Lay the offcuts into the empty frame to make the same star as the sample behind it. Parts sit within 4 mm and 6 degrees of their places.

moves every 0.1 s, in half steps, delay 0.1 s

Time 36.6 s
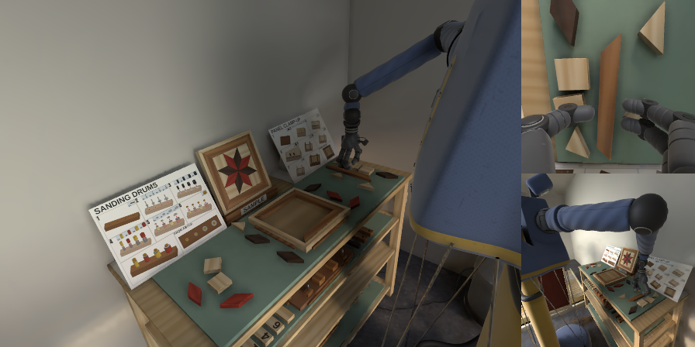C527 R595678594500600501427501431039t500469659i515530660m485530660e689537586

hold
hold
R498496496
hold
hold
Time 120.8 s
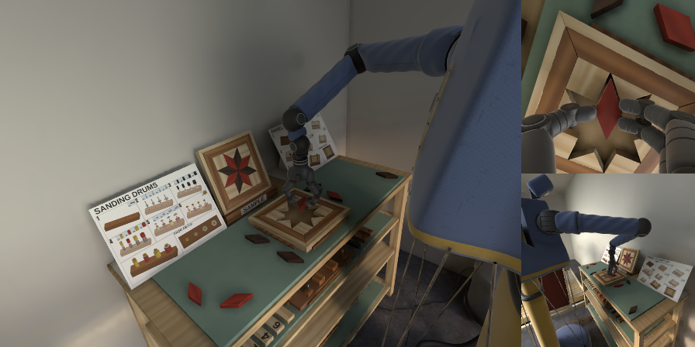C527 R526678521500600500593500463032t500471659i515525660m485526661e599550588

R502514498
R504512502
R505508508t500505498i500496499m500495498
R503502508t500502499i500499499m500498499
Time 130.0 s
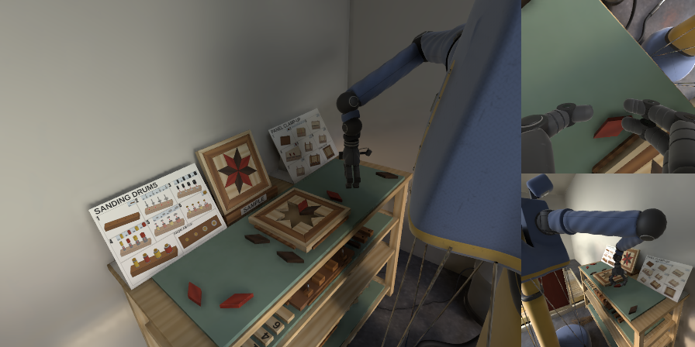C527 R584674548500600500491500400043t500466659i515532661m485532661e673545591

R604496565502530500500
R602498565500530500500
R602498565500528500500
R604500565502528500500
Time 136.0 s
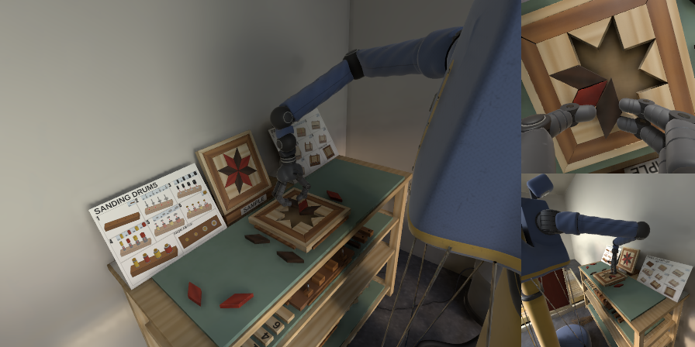C527 R516677521503600491408499460032t500471659i515525660m485525661e597555587

R500510498
R502512500
R501508506
R497502510
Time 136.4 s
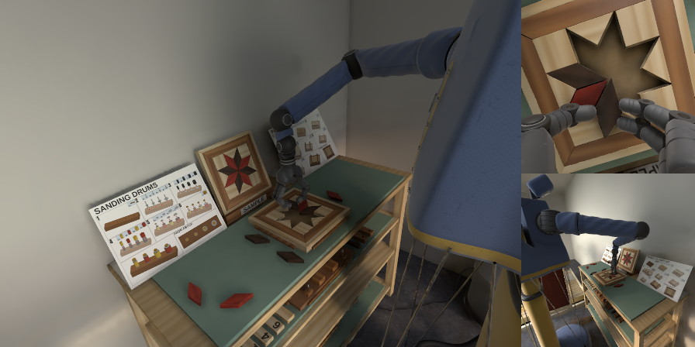C527 R516679521504600491409500459032t500471659i515525660m485525661e596556586

R496502504504500504500
R500506498511500505500
R504508496512500505500
R506506495512500505500t500506497i500496498m500497498
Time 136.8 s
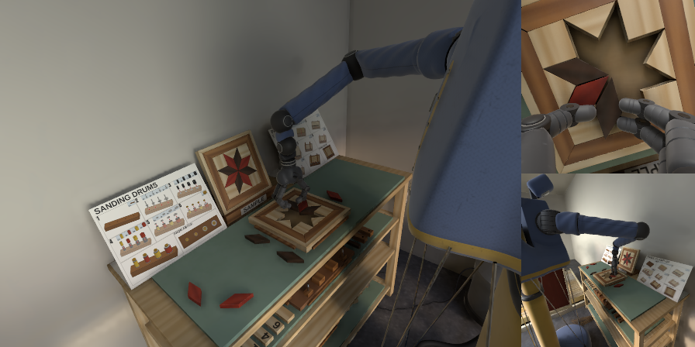C527 R516681522502600495409500459032t500471659i515525660m485525661e595556586

R504504496508500503500t500502499i500499499m500499499
Rt500499500i500501500m500501500
Rt500497500i500502500m500502500
Rt500496500i500504500m500504500
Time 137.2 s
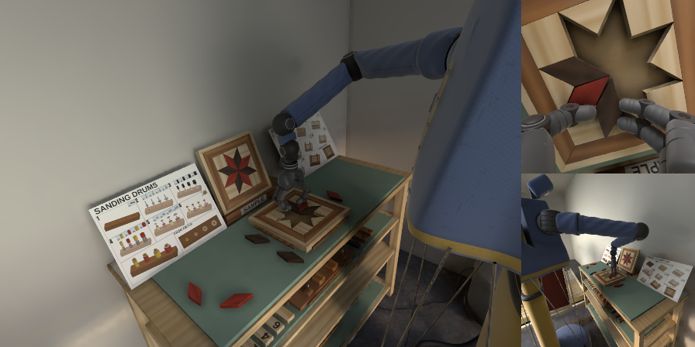C527 R516682522500600500409500459032t500471659i515526660m485525660e594557586

Rt500498500i500504500m500505500
Rm500503500
hold
Rt500501500
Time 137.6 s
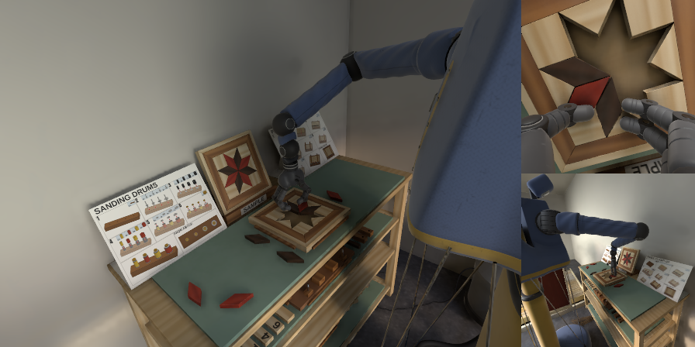C527 R516682522500600500409500459039t500468659i515530661m485530661e594557586

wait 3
R506486499
R514476503t500498500i500502500m500502500
R537466513500498500500
R562462524500496500500
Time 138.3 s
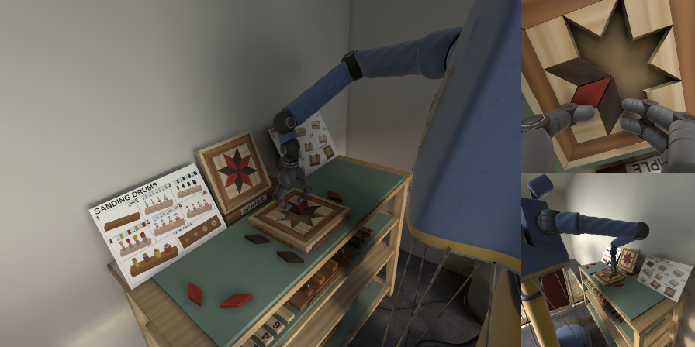C527 R517680523500600500409500459039t500469659i515530661m485530661e596556586

R585468534500496500500e595474529
R602480541500496500500e609478526
R610492544500494498500e623484525
R610498544500494498500e626488519
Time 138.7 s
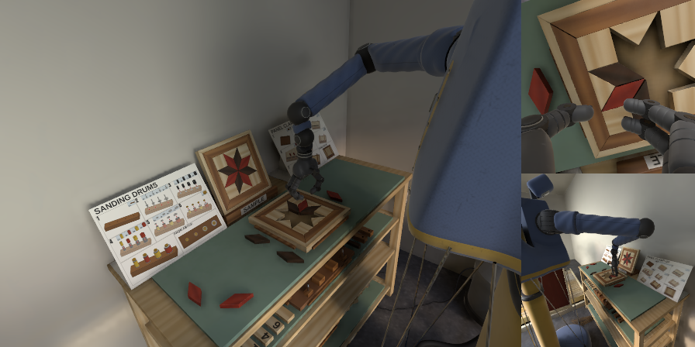C527 R534674530499600501410499456042t500467659i515532661m485532661e614551592

R604504543500494498500
R596508539500494500500
R577512531500496500500
R560512521500496498500
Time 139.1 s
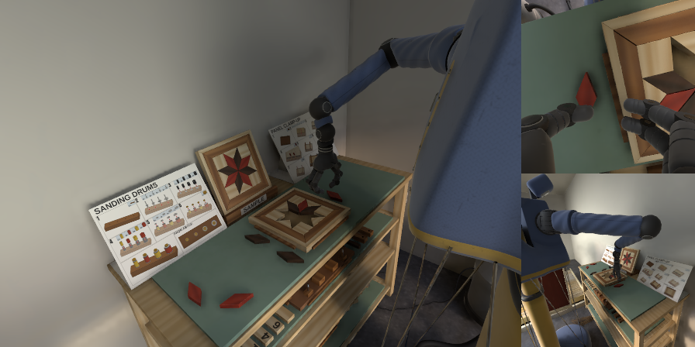C527 R556675540499600500412500452042t500467659i515532661m485532661e640549594

R535510513
R517506507
hold
hold
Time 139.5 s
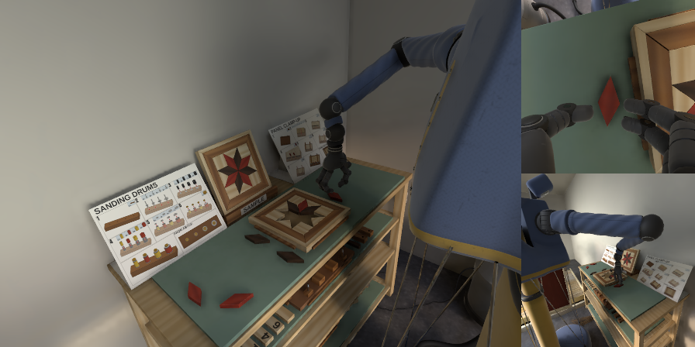C527 R565678543500600500413500450042t500467659i515532661m485532661e649549594

hold
R502516496
R502534496
R502540498
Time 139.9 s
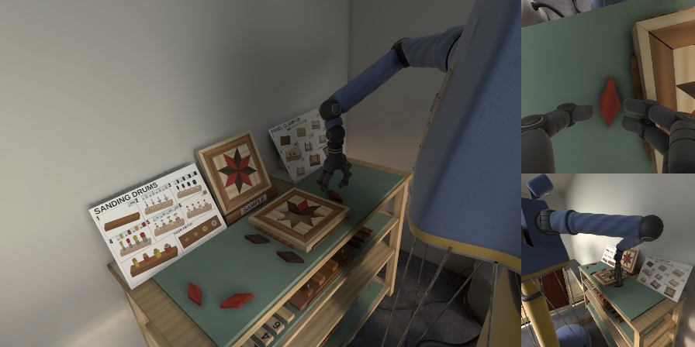C527 R565681543500600500413500450042t500467659i515532661m485532661e649550594

R500532498t500506500i500495500m500495500e496512498
R502518498e502504500
R502504498502500502500t500505500i500494500m500494500e504498500
Rt500503500i500494500m500494500e506498499
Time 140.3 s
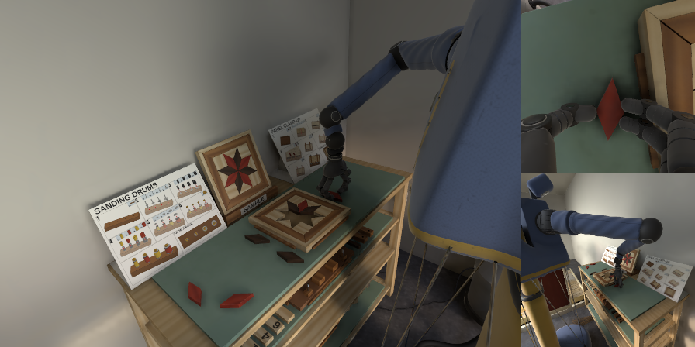C527 R565687544500600500413500450033t500472659i515528661m485528661e647553594

R500498496t500497499i500499499m500499499
Rt500500498i500498498m500498498
Rt500503498i500498498m500497498
Rt500503499m500498499
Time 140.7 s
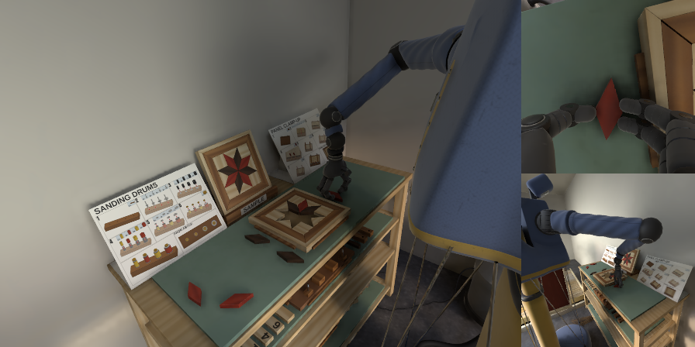C527 R565687543500600501413500450032t500471658i515526660m485526660e647552594

R502494496t500504499i500497499m500497499
R502488496t500505499m500496499
R500472496i500496499
R495456492500498500500t500506498i500495499m500495499
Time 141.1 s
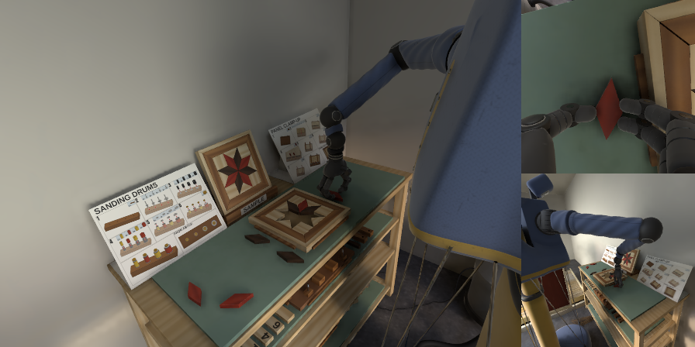C527 R565686543500600501413500450032t500471658i515526660m485526660e648552594

R484438479500490500500
R468430459500480500500t500507497i500494498m500494498
R446444433500468498500e416488502
R428466412500458498500e379500497
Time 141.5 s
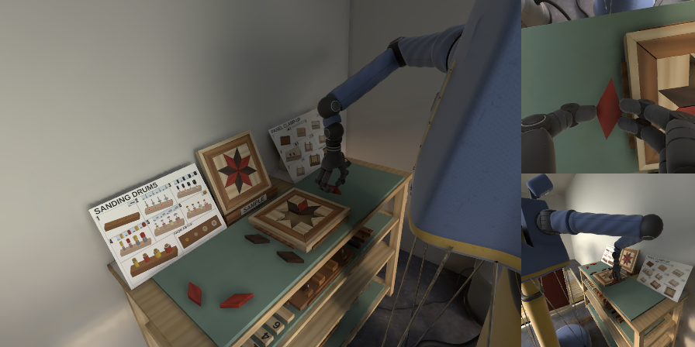C527 R560673538499600501419499442032t500471659i515526661m485526661e645549594

R421488403502452500500e365510490
R421498401502452504500e370518482
R427506404505454510500e383522477
R436512412507458513500e401528475
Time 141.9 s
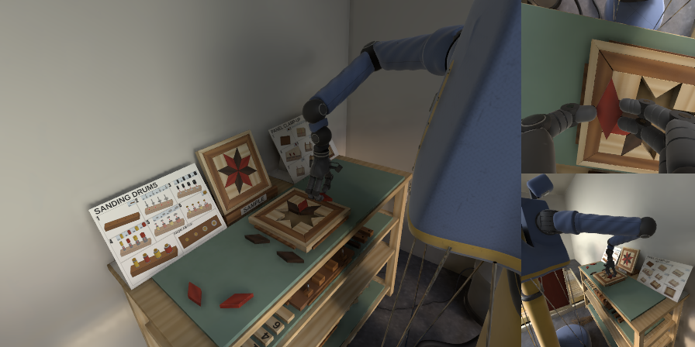C527 R543671518498600502442500418032t500471659i515526661m485526661e617550592

R451518430505466512500e425526475
R465520449503476506500
R481516472502488504500
R493510487500494502500
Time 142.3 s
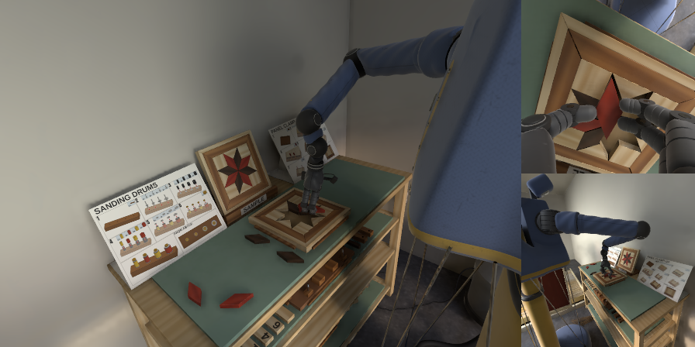C527 R534676505491600504462500407032t500471659i515526661m485526661e598555587

R498504496500498502500
hold
hold
hold
R500498498500498500500
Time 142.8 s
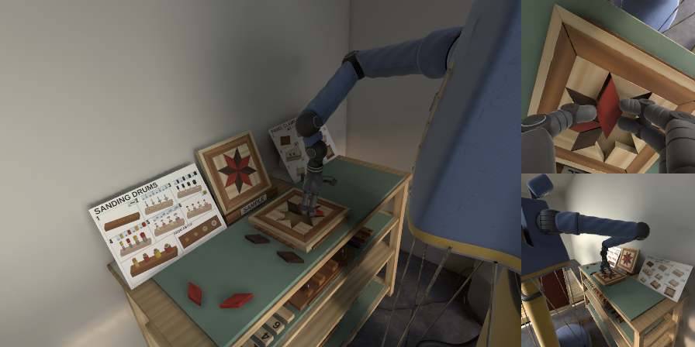C527 R533677505490599504463500407032t500471659i515526661m485526661e596556586

R500498500500496500500
R500502500
R502506498
R502512496
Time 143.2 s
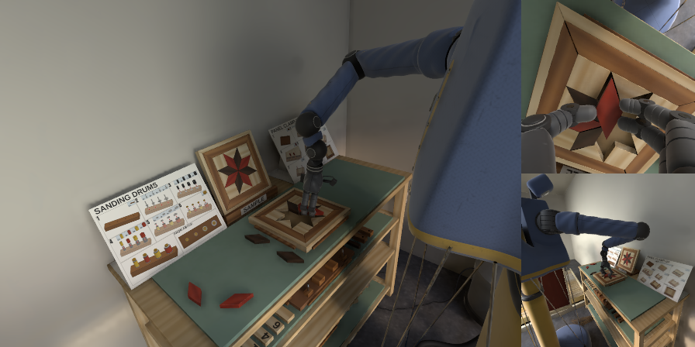C527 R533677505490599504465500406032t500471659i515526661m485526661e597556587

R502512496
R508508495
R511502493
R509502493500500496500
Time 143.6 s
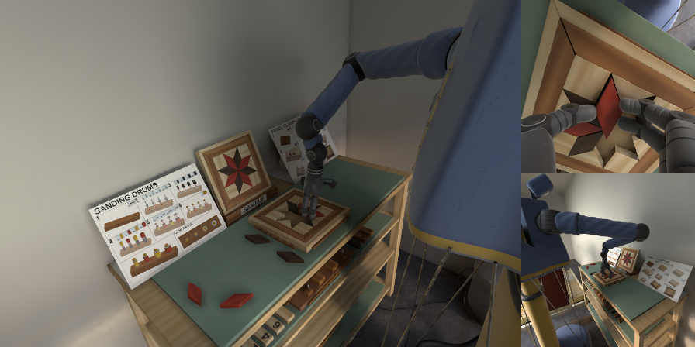C527 R533680505490599504465500406032t500471659i515526661m485526661e597558586

R504504496497500490500
R500506498495500486500
R500508500495500486500t500505498i500496498m500495498
Rt500502499i500499499m500498499
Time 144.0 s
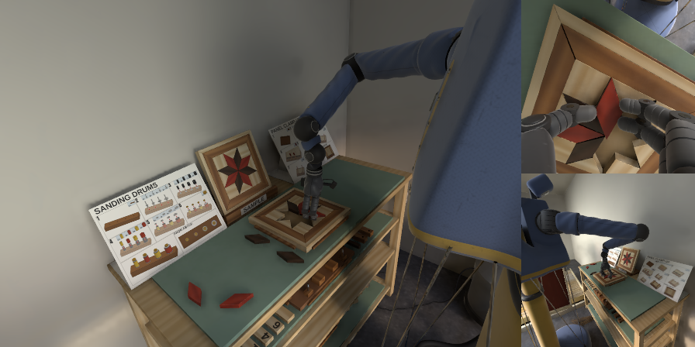C527 R534681505496600502465500406032t500471659i515526660m485526661e596559586

Rt500499500i500501500m500501500
Rt500498500i500502500m500502500
Rt500496500i500504500m500504500
Rt500497500i500504500m500505500
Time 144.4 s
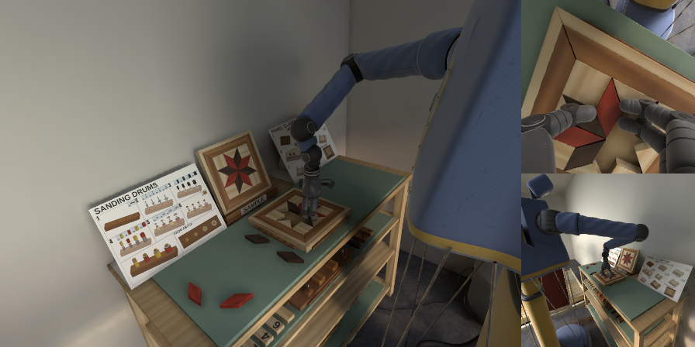C527 R534682505499600500465500406033t500471659i515526660m485526661e595559585

Rm500503500
Rm500501499
hold
hold
Rt500501500
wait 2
R497482492
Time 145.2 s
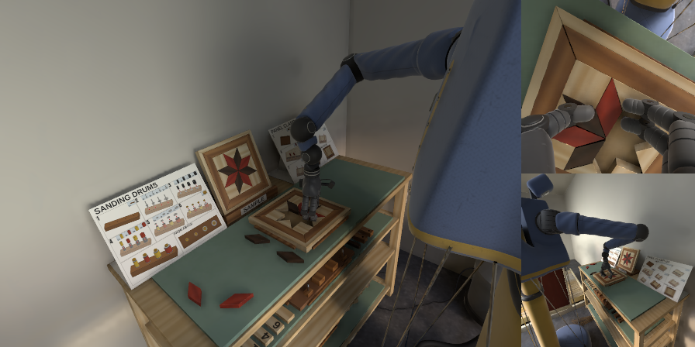C527 R534682505499600500465500406040t500468658i515530660m485530660e595559585

R492464481500502500500t500496500i500504500m500504500
R478446452500504500500t500492507i500512512m500513513e450474484
R463442421500506498500t500486517i500514517m500514518e413476468
R446454396502508498500t500487516e383486450
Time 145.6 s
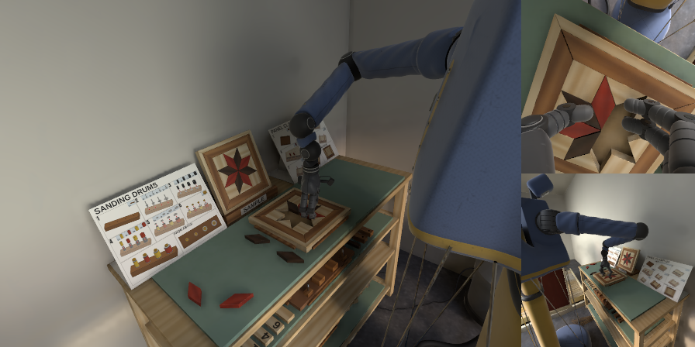C527 R532676501499600500464500407048t500465660i515535664m485535664e590556584

R441474381500510500500i500505506m500505506e375504433
R439488377498510500500t500495504i500502502e383514428
R441496381496508502500t500499500e393502429
R445500383492508505500e395460429
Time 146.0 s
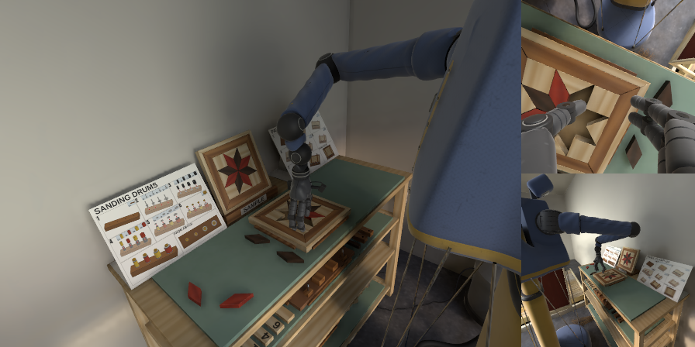C527 R520670478499600500457500410073t500451678i515547678m485547678e564555571

R445502387489510507500e414456440
R453504404489508507500e443490451
R465508425490506505500e467514467
R478506452e482514482
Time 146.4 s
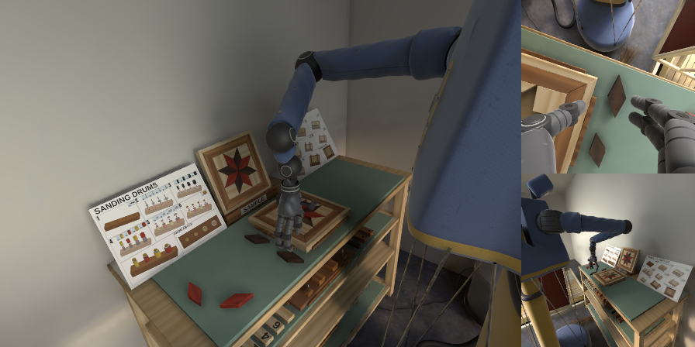C527 R509671455496600495452493413073t500451677i515547678m485547678e544550556

R490504475e495514494
R497502490e504512504
R500498496e504504504
hold
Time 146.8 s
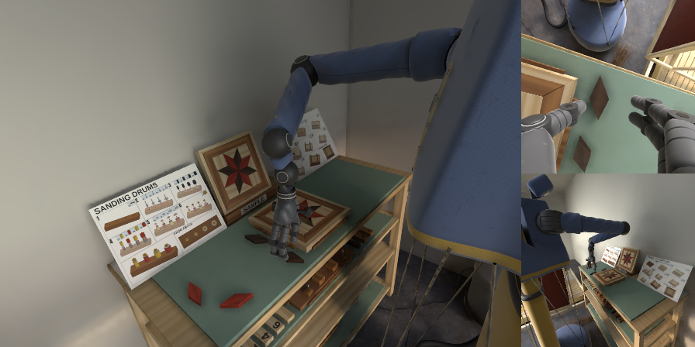C527 R505672448495600492451490413073t500451677i515547678m485547678e540552552

hold
R500516498
R500532498
R502538498
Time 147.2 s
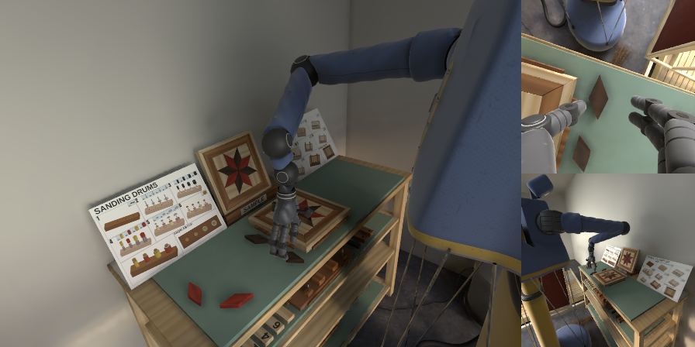C527 R505673448494600492451490413073t500451677i515547678m485547678e540553552

R502530498
R502520498
R500510496
R499504490
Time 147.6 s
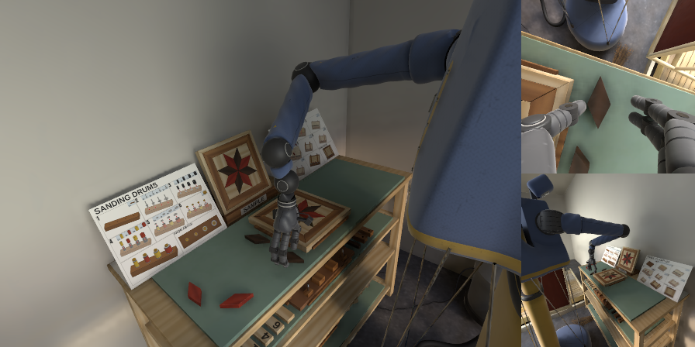C527 R505680448495600492451490413073t500451677i515547678m485547678e541558552

R497500486
R493498485
R493496485t500504495i500496495m500496495
R497488490t500509489i500488483m500488483
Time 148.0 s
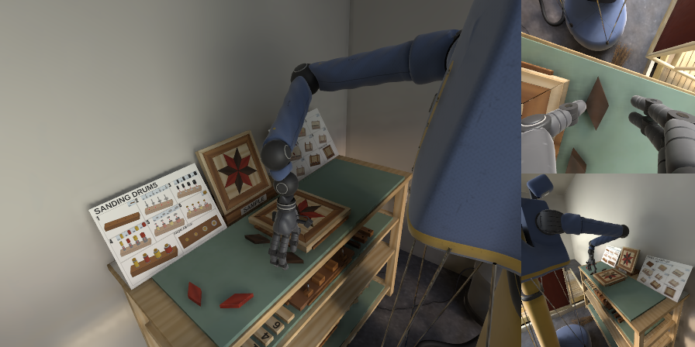C527 R504681446494600492451490413073t500451677i515547678m485547678e540559550

R502480498t500512484i500488483m500488483e498482500
R507494511510500495500t500510489i500497496m500497496
R514512519517500490500t500502500
R511518513513500491500t500495504i500498497m500498497
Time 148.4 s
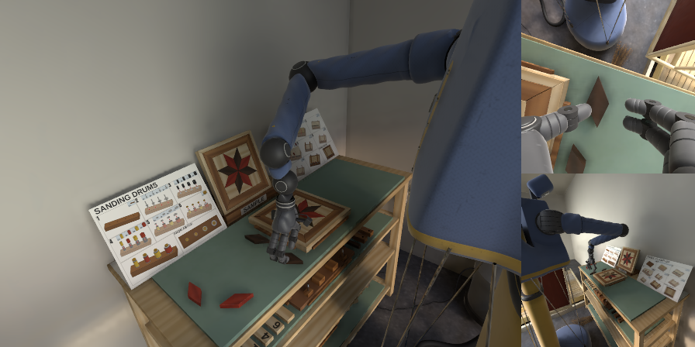C527 R504679447495600494451493413048t500464662i515535663m485535663e537556548

R502510504t500498498m500497494
Rt500503494i500497495m500497495
R502498498502500500500t500504496i500502500m500502500
Rt500503498i500499499m500499499
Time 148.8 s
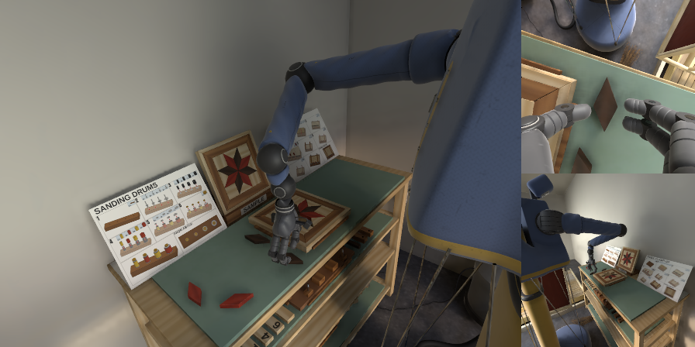C527 R505682449499600500451499413048t500462662i515533661m485533661e535556545

Rt500500499i500499499
Rt500498502i500498499m500500499
R502504500t500501500i500499500m500499500
R502516504500498500500t500501500i500499500
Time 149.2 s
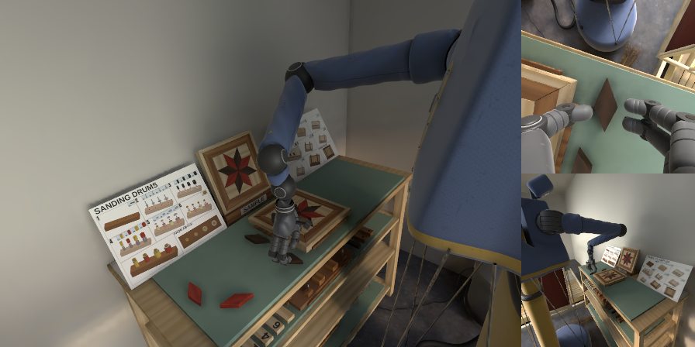C527 R506682449500600500451500413045t500465659i515533660m485533660e534556544

R502522504t500504498i500497499m500496499
R500520500t500507497i500495499m500494499
R502514498t500506500i500494501m500494501
R502510498t500504501i500496501m500496501
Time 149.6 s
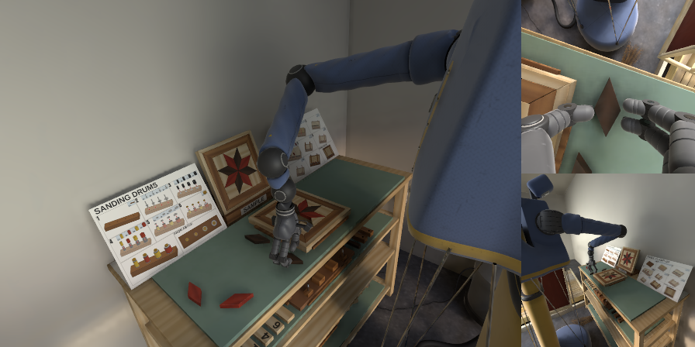C527 R506685450500600500452500413038t500469658i515530659m485530659e535559545

Ri500496501m500496501
R502504496i500495500m500495500
Rt500501502
Rt500502502i500501500m500500499
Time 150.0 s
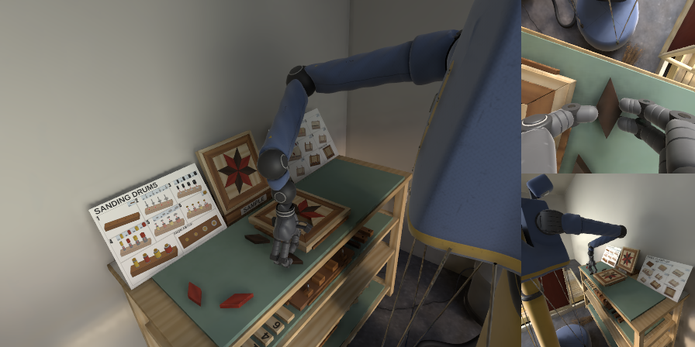C527 R506686450500600501451500413029t500474657i515525660m485525660e535560545

Ri500501500
R502502498t500502502
R502500496t500499501i500497499m500497499
R502488496t500501500i500495498m500495499
R504470498t500502499i500493497m500494498
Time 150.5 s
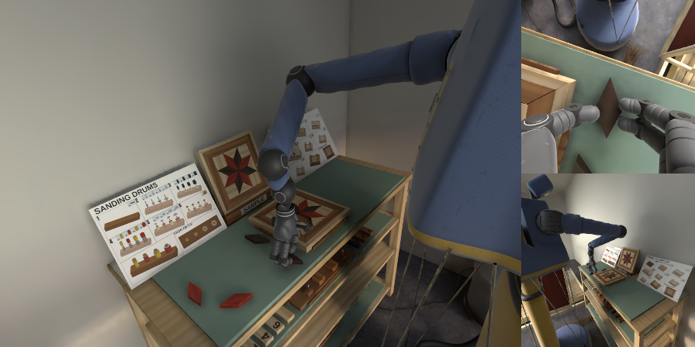C527 R506686450500600501451500413027t500476657i515525661m485525660e535559545

R507448511500504500500t500504498m500494498e512460525
R515430533500514500500t500504499i500496499m500496499
R528434562500526500500t500498502i500502502m500502502
R540456591500536500500t500498502
